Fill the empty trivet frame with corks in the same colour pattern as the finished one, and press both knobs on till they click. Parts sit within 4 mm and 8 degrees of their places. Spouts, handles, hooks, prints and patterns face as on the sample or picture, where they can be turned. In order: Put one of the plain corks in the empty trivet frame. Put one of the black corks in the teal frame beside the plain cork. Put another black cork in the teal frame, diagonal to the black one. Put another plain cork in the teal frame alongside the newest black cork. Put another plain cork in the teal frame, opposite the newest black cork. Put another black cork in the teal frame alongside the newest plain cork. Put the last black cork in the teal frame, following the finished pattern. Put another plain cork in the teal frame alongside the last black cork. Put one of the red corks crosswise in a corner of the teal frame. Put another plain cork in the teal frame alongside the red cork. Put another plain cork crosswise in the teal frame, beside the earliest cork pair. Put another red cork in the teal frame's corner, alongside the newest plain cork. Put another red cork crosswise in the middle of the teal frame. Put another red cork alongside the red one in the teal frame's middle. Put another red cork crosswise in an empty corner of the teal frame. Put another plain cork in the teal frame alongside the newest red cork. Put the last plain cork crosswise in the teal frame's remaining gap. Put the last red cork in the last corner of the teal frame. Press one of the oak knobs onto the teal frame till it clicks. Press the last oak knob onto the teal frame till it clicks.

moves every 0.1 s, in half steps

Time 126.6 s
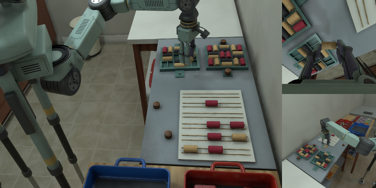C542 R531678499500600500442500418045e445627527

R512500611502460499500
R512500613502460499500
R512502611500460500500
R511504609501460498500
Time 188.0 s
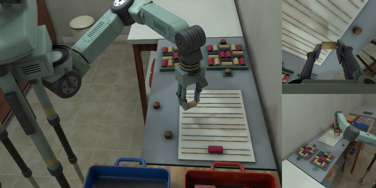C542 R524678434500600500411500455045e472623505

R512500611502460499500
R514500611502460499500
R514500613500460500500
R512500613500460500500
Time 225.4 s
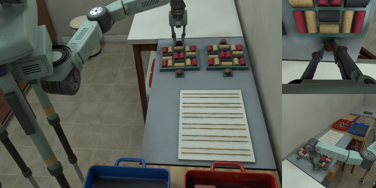C542 R525693555500600500400500508027e438645534

R500502500
hold
R500498500
R500490500
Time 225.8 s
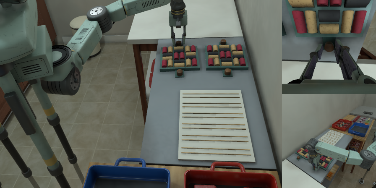C542 R525694555500600500400500508034e438645535

R500480500
R500478500
R500480500500500500466
R500488500
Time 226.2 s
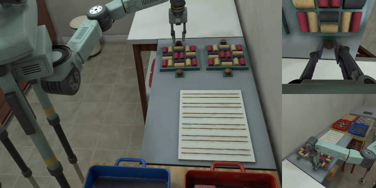C542 R525689555501600500400501508032e438643534

hold
hold
R500502500
R500504500
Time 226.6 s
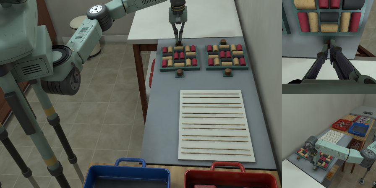C542 R525689555500600500400500508000e439643534

R500506500
R500508500
R500508500
R500512500
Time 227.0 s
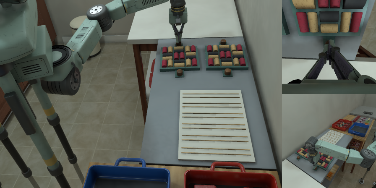C542 R525690555500600500400500508000e438644534

R500516500
R500518500
R500524500
R501530502
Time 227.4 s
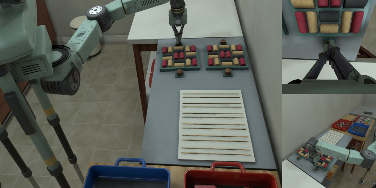C542 R525691555501600500400501508000e438644534

R500534500
R500536500
hold
hold
R500522500
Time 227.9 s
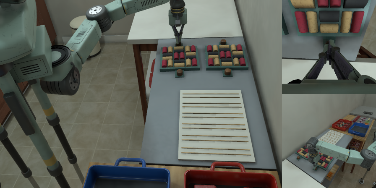C542 R525691555501600501400501508000e438645534

R500510500
R500500500
R500492500500500500528
R500490500
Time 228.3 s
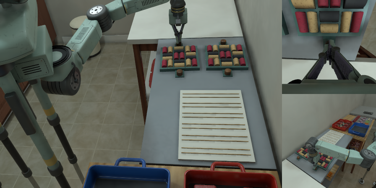C542 R525691555501600500400501508000e438644534

hold
hold
hold
hold
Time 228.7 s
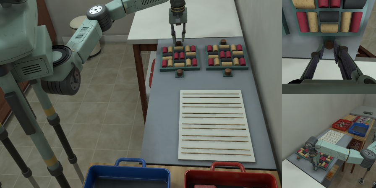C542 R525690555501600500400501508028e438644534

hold
hold
R500502500
R500508500
R500516500
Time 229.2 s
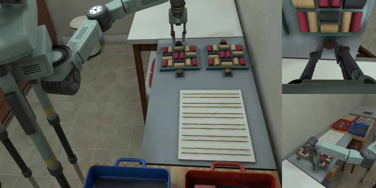C542 R525691555501600500400501508034e438644534

R500518500
R500514500
hold
R500502500
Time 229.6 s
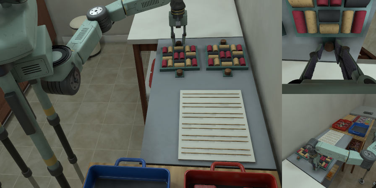C542 R525694555501600500400501508034e438645535

R500500500500500500487
hold
hold
hold
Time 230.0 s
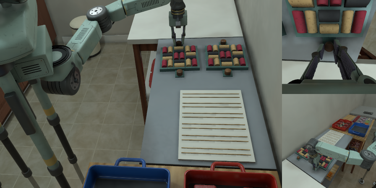C542 R525694555501600500400501508026e438645535

hold
hold
R500500500500500500494
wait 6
R500498500
R500496500
hold
hold
R500496500500500500510
R500498500500500500508
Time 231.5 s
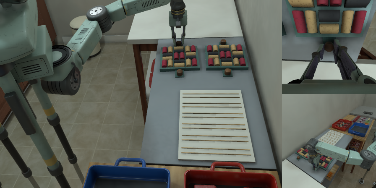C542 R525694555501600500400501508026e438645535

hold
hold
R500492500
R500474500
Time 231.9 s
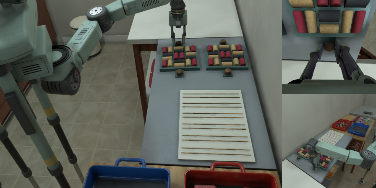C542 R525693555501600500400500508034e438645534

R499450498
R494432495
R487420491500500500540
R477408486500500500540
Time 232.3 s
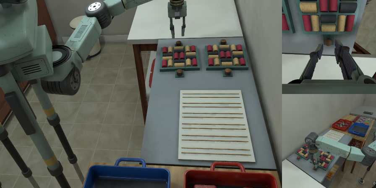C542 R524679555501600500400501508034e438638533

R469410478500500500540
R461420472500500500540
R461436474499500502540
R469456480499500502540
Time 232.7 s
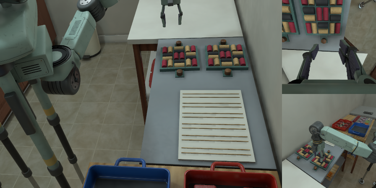C542 R516662549501600501400501508064e432630533

R482476487500500500540
R490490495500500500540
R498498499498500501539
hold
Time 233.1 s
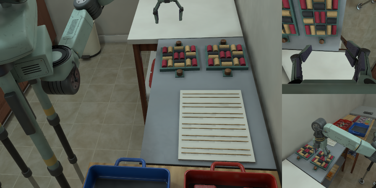C542 R514659548501600501400501508099e430628533

hold
hold
hold
hold
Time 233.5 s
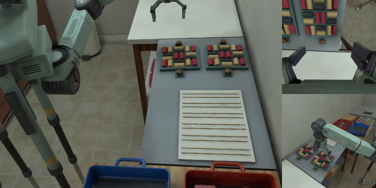C542 R514659548501600500400501508120e430628533

hold
hold
hold
hold
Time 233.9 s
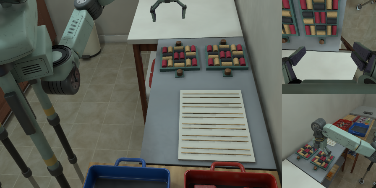C542 R514659548501600500400501508120e430628533

hold
hold
hold
hold
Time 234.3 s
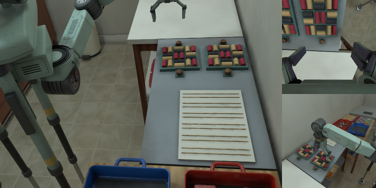C542 R514659548501600500400501508120e430628533

done
